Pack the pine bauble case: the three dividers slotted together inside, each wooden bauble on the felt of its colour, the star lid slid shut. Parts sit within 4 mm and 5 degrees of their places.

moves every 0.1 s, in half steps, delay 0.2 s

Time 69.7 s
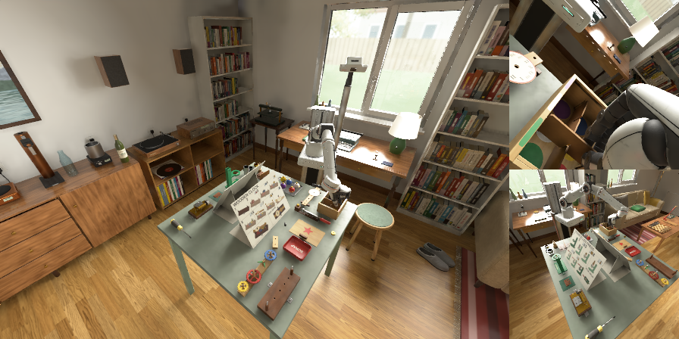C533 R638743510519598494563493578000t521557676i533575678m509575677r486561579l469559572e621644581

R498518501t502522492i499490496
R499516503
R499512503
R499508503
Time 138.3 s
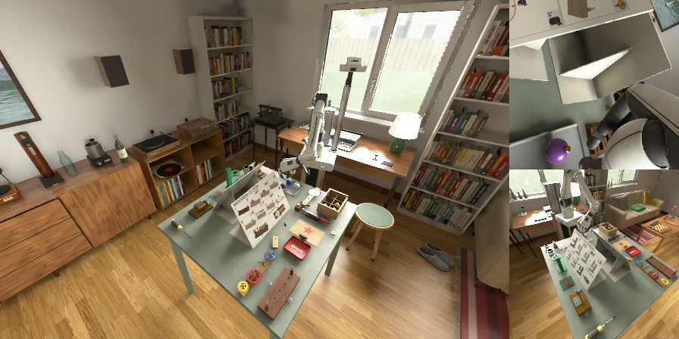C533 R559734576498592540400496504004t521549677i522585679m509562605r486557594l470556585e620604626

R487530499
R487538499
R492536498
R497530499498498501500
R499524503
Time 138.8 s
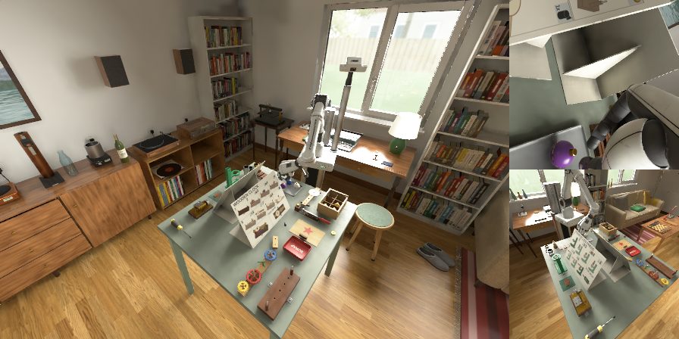C533 R557741576499592540400497504004t521549677i522585679m509562605r486557594l470556585e617607620

R499518503
R499514503
R501506502
hold
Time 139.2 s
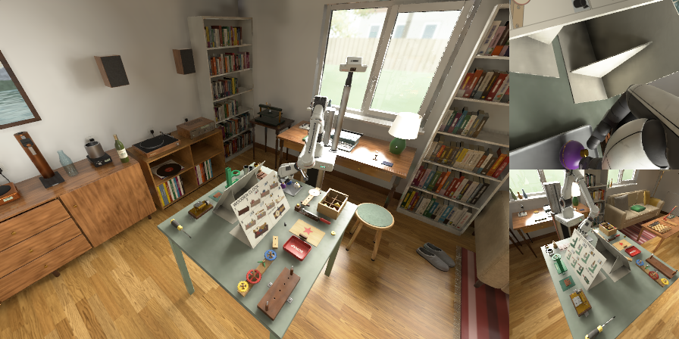C533 R556746576498592540400496503004t521549677i522585679m509562605r486557594l470556585e616609618

hold
Rt500504500i500495500
Rt500506500i501493500
Rt500506500i501493500
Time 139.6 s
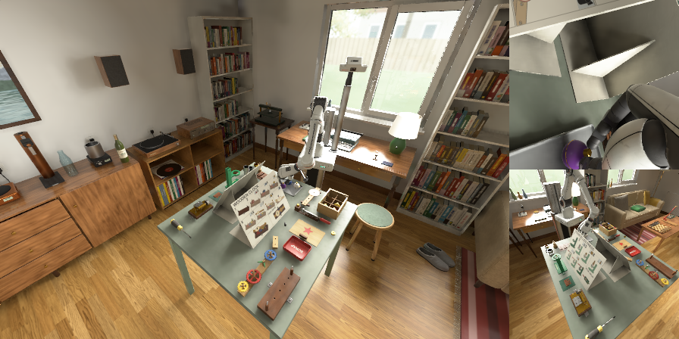C533 R557746576498592539400496503004t521549677i522585679m509562605r486557594l470556585e616609618

Rt501503499i501496499
R499500503t501504498i501494497m500499497r500501497l501500497
Rm500499495r500500496l501500496
Rr500500496
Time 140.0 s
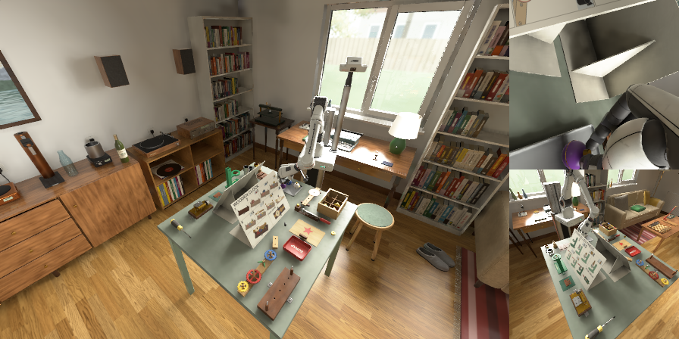C533 R556746576498592539400496503000t521551677i523581679m509562605r486557594l470556585e616609618

Rm500500496r499500496l500501497
hold
R500496500i500496499m500500497r500501497l500501498
R500488500
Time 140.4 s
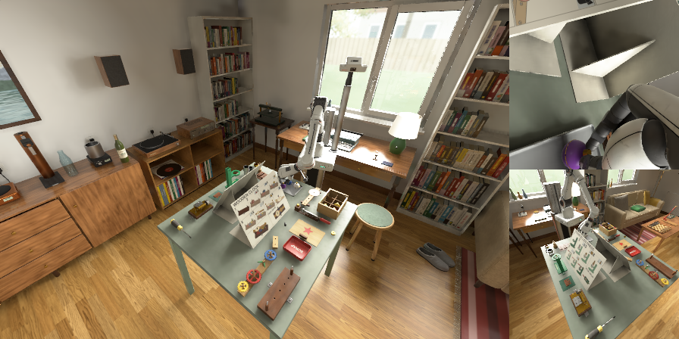C533 R556746576498592539400496503000t521551677i523580678m509562599r486557588l470557580e616609618

R501478502
R502466499
R505460492
R513462480
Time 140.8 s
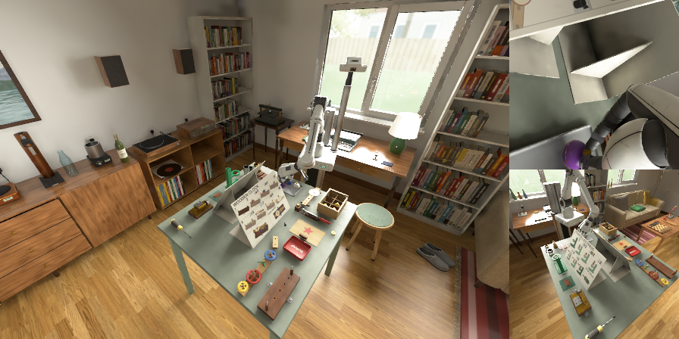C533 R556743575498592539400496503000t521551677i523581678m509562597r486558586l469557578e617607620

R524466468
R541466460
R554466455
R568466451499498498500
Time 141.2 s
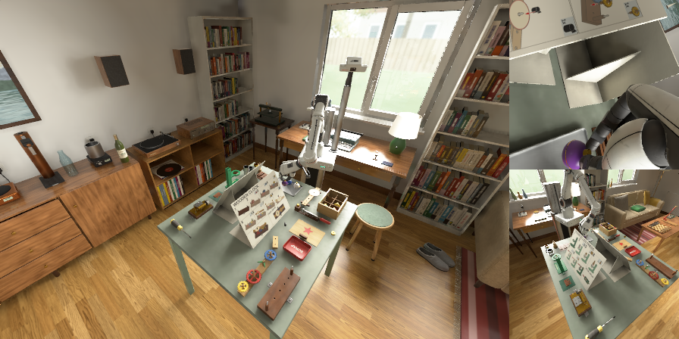C533 R560735570497592539400496503000t521551677i523581678m509562597r486558586l469557578e620606621

R580470451
R591472453499498498500
R593476456
R595480460501498497500
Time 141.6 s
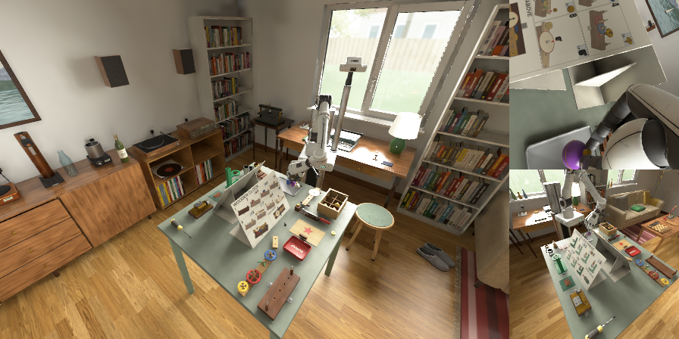C533 R579728558497592538400496502000t521551677i523581678m509562597r486558586l469557578e626606620

R597484462501496497500
R599486465
R601486465
R596490469501498497500
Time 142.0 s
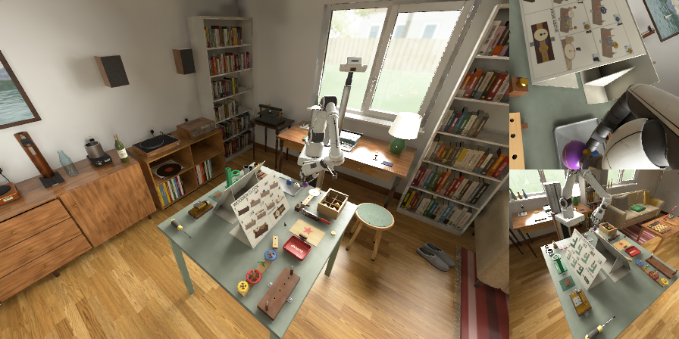C533 R598724550496592538400496499000t521551677i523581678m509562597r486558586l469557578e633608616

R588494474
R581498479
R574498481499498498500
R566500484
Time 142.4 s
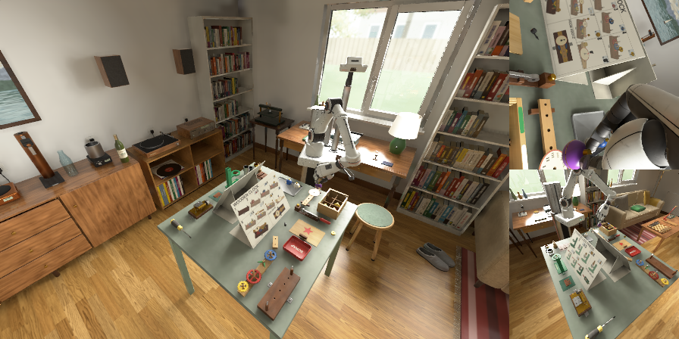C533 R619722543496592539400496498000t521551677i523581678m509562597r486558586l469557578e641611611

R560502485
R550506489
R542506492
R532510494
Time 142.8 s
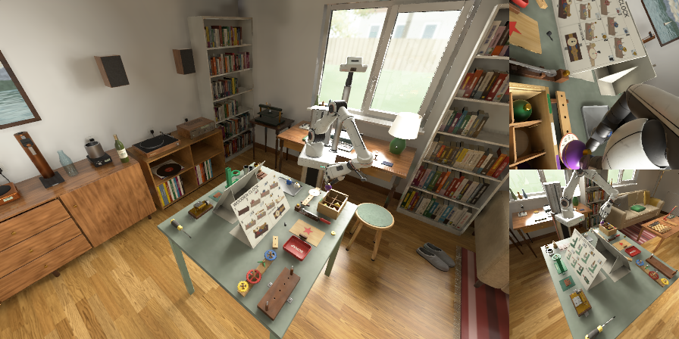C533 R635723539495592538400496497000t521551677i523581678m509562597r486558586l469557578e646615608

R521510496
R510508501
hold
R499498503499500498500
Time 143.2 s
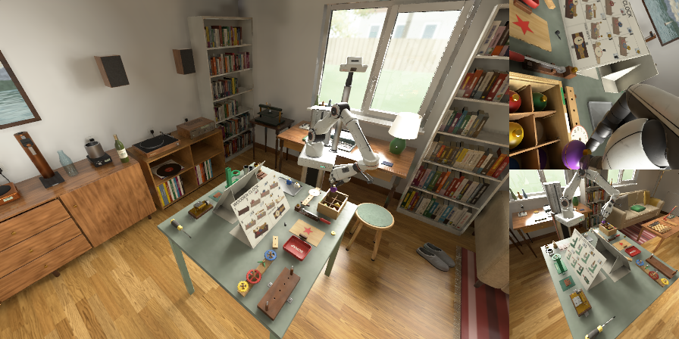C533 R640725537495592539400496497000t521551677i523581678m509562597r486558586l469557578e649617606

hold
R499500503499500498500
R499512503501500497500
R497526502
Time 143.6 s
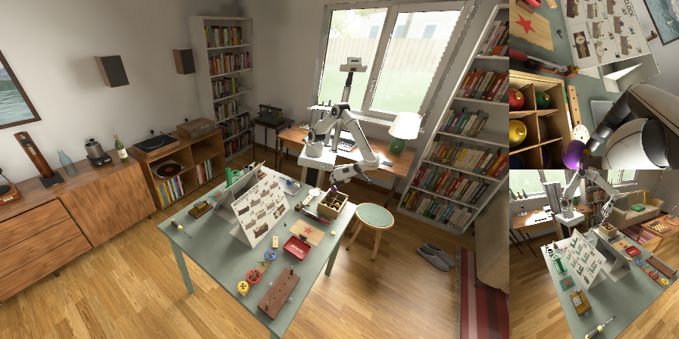C533 R640725537496592538400497497000t521551677i523581678m509562597r486558586l469557578e648617606

R497538502502500499500
R498542504
R499544503
R499544503
